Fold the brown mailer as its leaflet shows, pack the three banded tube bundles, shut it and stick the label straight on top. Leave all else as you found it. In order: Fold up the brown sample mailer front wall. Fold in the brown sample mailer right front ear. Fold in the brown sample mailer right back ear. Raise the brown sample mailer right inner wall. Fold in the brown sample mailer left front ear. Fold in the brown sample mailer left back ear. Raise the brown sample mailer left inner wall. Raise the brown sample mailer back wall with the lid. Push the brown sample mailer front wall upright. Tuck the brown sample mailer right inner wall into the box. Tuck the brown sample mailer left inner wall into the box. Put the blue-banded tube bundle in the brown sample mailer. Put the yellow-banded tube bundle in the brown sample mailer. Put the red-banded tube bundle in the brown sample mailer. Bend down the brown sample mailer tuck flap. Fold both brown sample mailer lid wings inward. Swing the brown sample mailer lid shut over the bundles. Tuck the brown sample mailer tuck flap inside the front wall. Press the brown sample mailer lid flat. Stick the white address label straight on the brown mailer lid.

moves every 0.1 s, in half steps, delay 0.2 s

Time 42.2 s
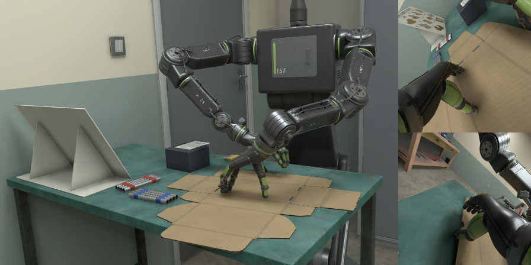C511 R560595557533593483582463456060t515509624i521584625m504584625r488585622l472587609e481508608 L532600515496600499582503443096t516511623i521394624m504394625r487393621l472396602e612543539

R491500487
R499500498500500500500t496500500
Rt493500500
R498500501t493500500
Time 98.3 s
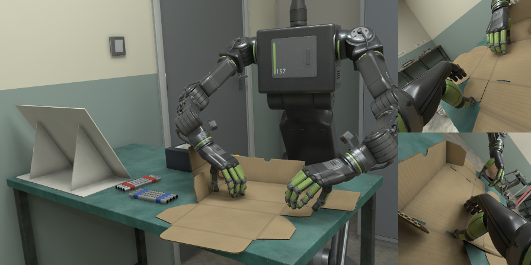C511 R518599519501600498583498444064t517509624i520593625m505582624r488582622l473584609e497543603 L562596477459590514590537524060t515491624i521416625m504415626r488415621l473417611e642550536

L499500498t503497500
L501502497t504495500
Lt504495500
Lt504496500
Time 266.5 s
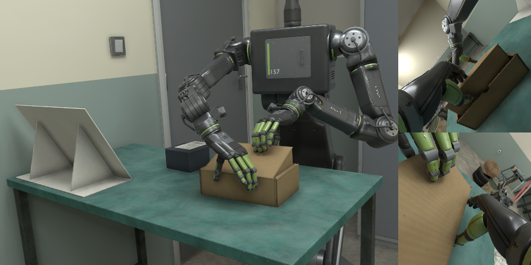C511 R522587503500600500580500440096t515488623i521606624m504606625r487607621l472603603e499533589 L548575528475589462574543551042t515482624i521423626m504426625r488425621l472423610e648574564

hold
Li500514497
Lt499492499i500511498m500498500r500498500l500498500
L505500502503500496500t499505500i500498500m500489500r500486500l500487499
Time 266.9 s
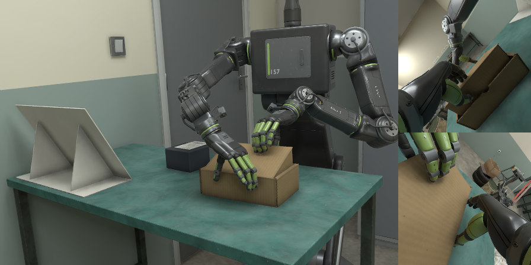C511 R522587503500600500580500440096t515488623i521606624m504606625r487607621l472603603e499533589 L548575528475589462574543551042t515482625i521424626m505426626r488425621l472423610e648574564

Ri501500500 L511500499508500494500t498512500i501491500m500483500r500484501l500485499
L516498496512502492500t498514500i501489500m499485500r500487500
L521496496515502490500t500512500i500489500
L521496498517500489500i500492500l500498499
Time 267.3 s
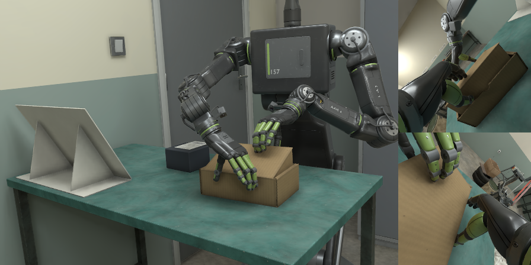C511 R522587503500600500580500440096t515488623i521606624m504606625r487607621l472603603e499533589 L549576528477590464575540553053t515486625i521420626m505416626r488414622l472412609e648574563

L518498500517500489500i499496500r500499500
L513500503517500489500
L508502503516500487500
L505506504516500487500
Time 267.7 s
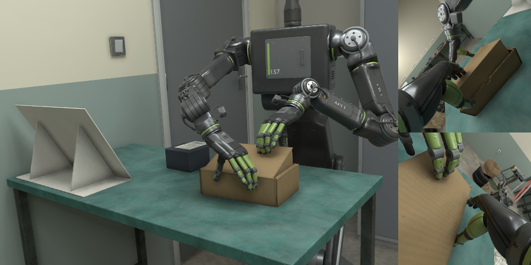C511 R522587503500600500580500440096t515488623i521605624m504606625r487607621l472603603e499533589 L554576528484596477578526557076t515498625i521407625m504408626r488408622l472407608e648571559

Ri501502499 L505506504513500491500
L505502504508500494500i500504500m501501500
Li500504500
Ri500503499 L502500504i500504500m501503500
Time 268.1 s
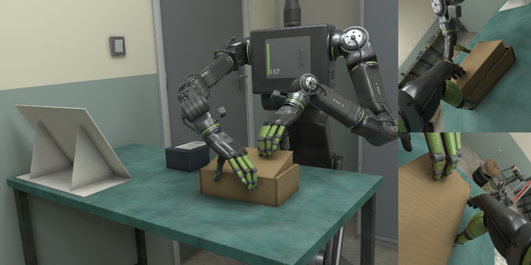C511 R522587503500600500580500440096t515488623i521605625m504606625r487607621l472603603e499533589 L555577529491599488580514558078t515498625i521406625m504406626r488408622l472407607e645570556

Li500504500
Ri500504499 Lm500503499
Li500504500m500503499
L502504504502500499500i500504501m500503500
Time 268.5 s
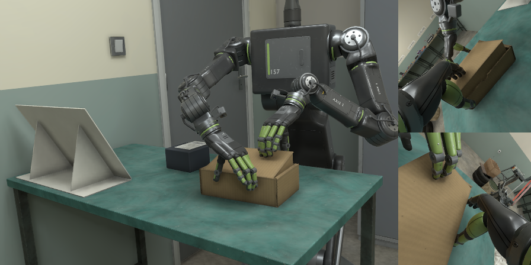C511 R522588503500600501580500440096t515488623i521606624m504606625r487607621l472603603e499533589 L555576529492599488580513559077t515498625i521407625m504407625r488408622l472407607e644570556

Rt500499500 L503508505505500497500
L505510504507500496500i500504501
L505512504507500496500
Ri501500500 L505512506504500495500
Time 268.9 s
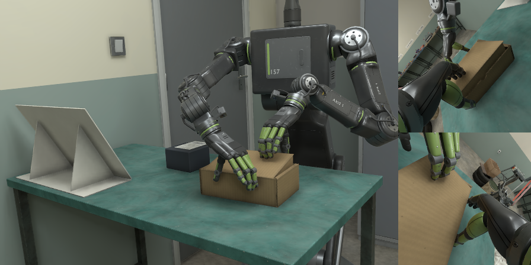C511 R522588503500600500580500440096t515487623i521607624m504606625r487607621l472603603e499533589 L555578529493599490580511559075t515498625i521408625m504408625r488408622l472407607e644570556

L504514507504500495500
Ri500499500 L502514504
L502514504
L502512504
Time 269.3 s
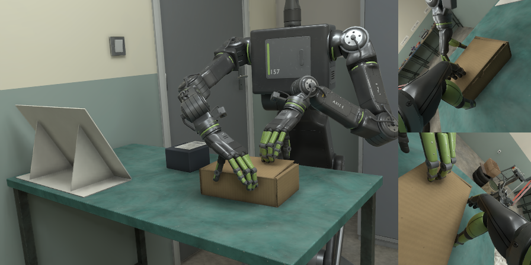C511 R522587503500600500580500440096t515488623i521607624m504606625r487607621l472603603e499533589 L556580530496600493580507559075t515498625i521409626m504409625r488408622l472407607e644570556

L502510504
Ri501500500 L501506502i500501500m499501500
Ri501499500
Ri501498500 Li500499500
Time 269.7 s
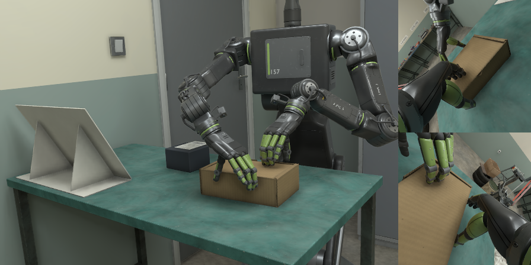C511 R522587503500600500580500440096t515488623i521606624m504606625r487607621l472603603e499533589 L556583530496600494580507559074t515498625i521410626m504409625r488408622l472407607e645571557

Ri500497501 Lm500500501
Ri500495502
Rt500501500i500494502
R499494503i500494502 L503500501i500499500
R498478501 L503482501m500500501
R497460499t500499500 L505460497i500499500
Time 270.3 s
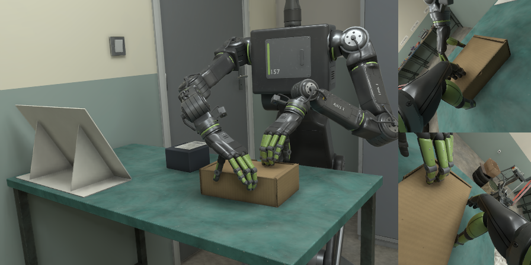C511 R522587503500600500580500440096t515488623i521601625m504606625r487607621l472603603e499533589 L556583530495600494580508559074t515498625i521410626m504409625r488408622l472407607e645571557

R493444504i501503499e482472500 L516438492
R487436509i500507498 L528430484m500499500
R481434516i500508498 L528440484m500499499
R479438520 L523456488
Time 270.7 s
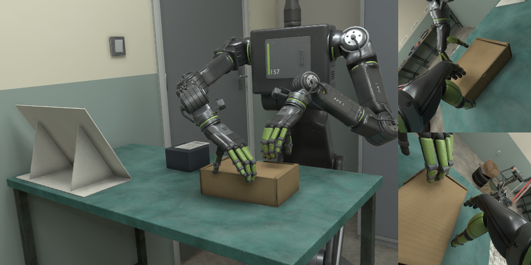C511 R521580503500600500580500440096t515487623i521598626m504606625r487607621l472603603e497530589 L558575529496600494580507559075t515498625i521409626m504409626r488408622l472407607e644569554

R481450519 L512476494
R486462516
R492478511
hold
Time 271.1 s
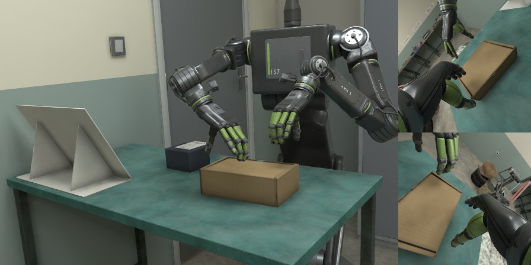C511 R517567506500600500580500440096t515487623i521606624m504606625r487607621l472603603e491525592 L563566526496600494580507559075t515498625i521409626m504408625r488408622l472407607e644565549

L501498502
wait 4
R502498504
hold
hold
hold
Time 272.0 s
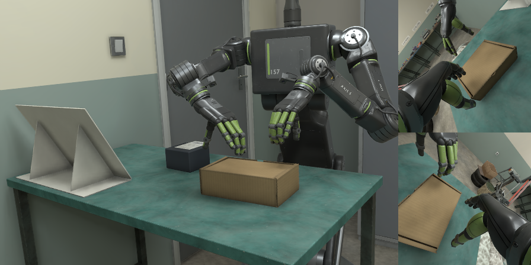C511 R516565507500600500580500440096t515487623i521606624m504606625r487607621l472603603e489524593 L563566526496600494580507559075t515498625i521409626m504408625r488408622l472407607e644565549

Ri499500500m500493501r500499501
Ri497500500m500467495r500478501l500493503
Ri495500499m501445473r501447486l503466505
Rm502450456r502440460l506441485
Rm502473461r502461448l506446457
Ri499501500m501492479r501486464l501474455
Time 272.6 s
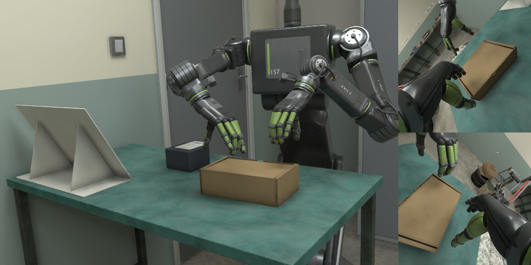C511 R516565507500600500580500440085t515487623i518605624m504570618r487579621l473591608e489524593 L563566526496600494580507559075t515498625i521409626m504408625r488408622l472407607e644565549

Rm501497492l501497472
Rm500500494r501500498l501501494
Rm500500496r501500498l501500498 B500500499
Rl501500498 B496499490
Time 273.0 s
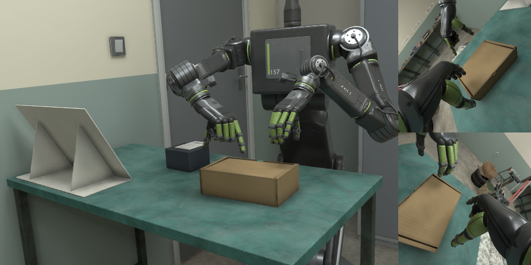C511 R516565507500600500580500440072t515487623i516607623m506543578r489540570l478539563e489524593 L563566526496600494580507559075t515498625i521409626m504408625r488408622l472407607e644565549

Rr500500498 B489499475
Rr500500498 B482499458
Rr500500498 B476498445
B473498438
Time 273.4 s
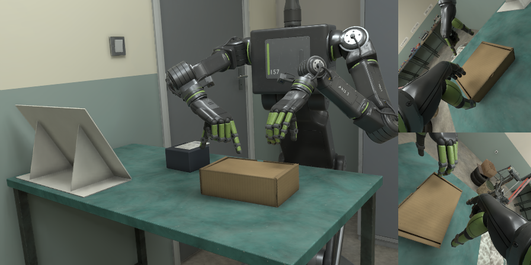C511 R513565511500600501578501437072t515487623i515606624m506543574r490540569l479539560e489524599 L560566528496600495582506557075t515498625i521409626m504408625r488408622l472407607e642565550

R501498504 B472498436
B475498440
B479498450
B485499464
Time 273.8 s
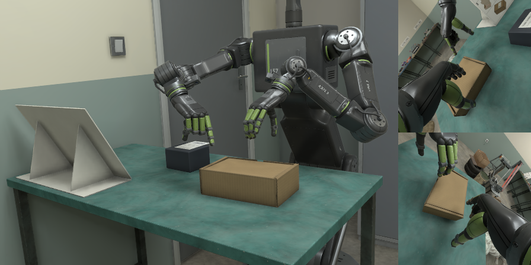C511 R497565540500600500565500424072t515487623i515606624m506543574r490540567l479539560e489524629 L547566548495600495591507541075t515498625i521409626m504408625r488408622l472407607e631565553

B492500482
hold
hold
hold
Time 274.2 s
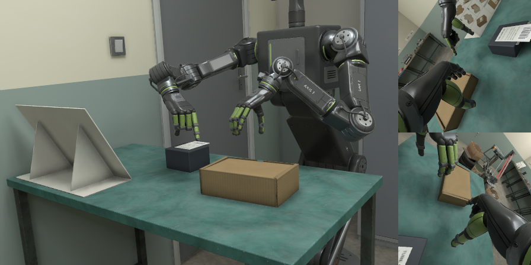C511 R490565558500600500556500417072t515487623i515606624m506543574r490540567l479539560e492524647 L540566560495600495595507530075t515498625i521409626m504408625r488408622l472407607e624565555

hold
hold
hold
hold
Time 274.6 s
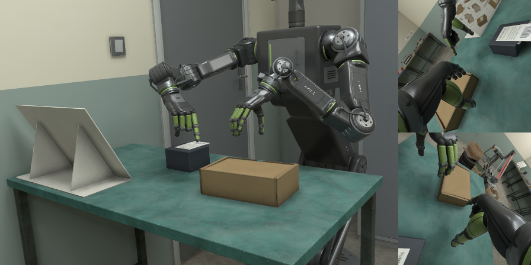C511 R490565556500600500556500417072t515487623i515606624m506543574r490540567l479539560e492524647 L540566559495600496595506530075t515498625i521409626m504408625r488408622l472407607e625565555

hold
hold
R503500503t501501500i500499500
R510510515493506496500t500512502i499488502
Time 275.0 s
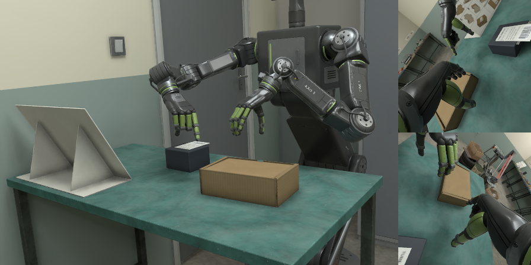C511 R490565557500600500556500417072t515487623i515606624m506543574r490540567l479539560e492524647 L540566560494600496595507530075t515498625i521409626m504408625r488408622l472407607e625565555

R519522529487512490500t500513501i500488501
R522528538481516488500t500515501i500485501
R523528536477520486500t500511500i500488500
R519526532476522485500t500512500i500487500
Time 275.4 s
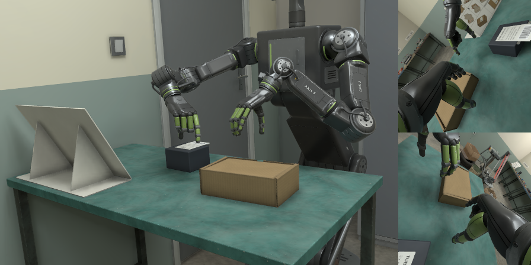C511 R492568559503600496553495415057t515497625i515596625m506543574r490540567l479539560e491528653 L540566559494600496595507530075t515498625i521409626m504408625r488408622l472407607e625565555

R518520528476522485500t500512500i500488500
R517518522476522488500t500511500i500488500
R516516521476522488500t500510500i500495500
R515514520474522489500t500498500
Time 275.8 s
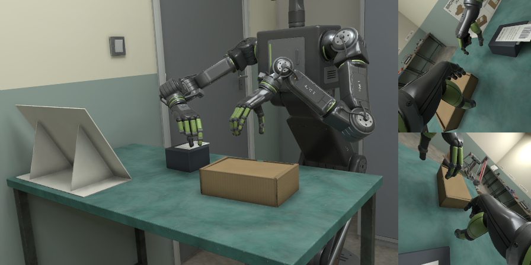C511 R496573566511597476537474411034t515512625i515580625m506543574r490540567l479539560e490540671 L540566560494600496595507530075t515498625i521409626m504408625r488408622l472407607e625565555

R513512518474524492500t501506499i501491499m500500499r500501498l500500499
R516510521476524493500t500503500i500497500m500501500r500501499l500500499
R520510525476524493500t501512498i501491498m500500499r500500499
R526508531476524496500t499500500i499502500m500500501r500500501l500500501
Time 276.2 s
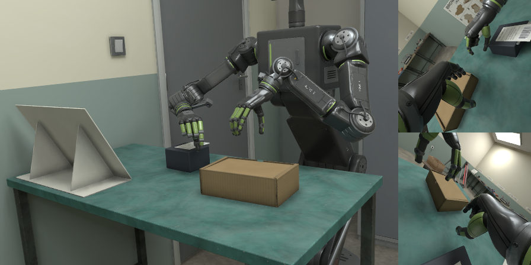C511 R499577569512589456519455413025t515518625i515573625m506543574r490540566l479539560e494547685 L540566560494600496595507530075t515498625i521409626m504408625r488408622l472407607e625565555

R535508536476526496500
R543504542476526499500t499496501
R549502547477526500500
R554500560482528502500i500501500
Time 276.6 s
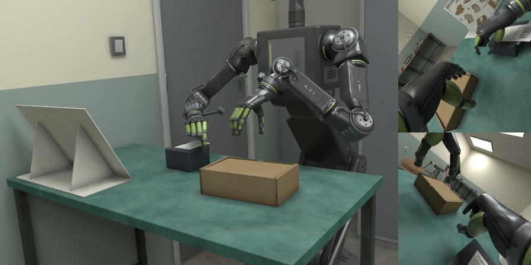C511 R504579575505579439501439421018t515523624i515570625m506543574r490540566l479539560e503556699 L540566560494600496595507530075t515498625i521409626m504408625r488408622l472407607e625565555

R554502571484530502500
R544502575486532503500
R530504576486532506500
R513506573487532507500
